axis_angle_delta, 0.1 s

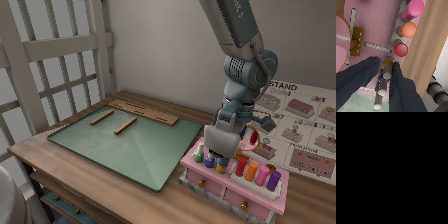R 506 -321 138, -4 2 -100, -100 4 4, 24. Base. Camera 111 -376 483, 75 44 -49, 52 -85 4

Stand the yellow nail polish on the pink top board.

position: 0.0 -0.1 0.2; rotation: 0.19 -0.98 0.00 0.1
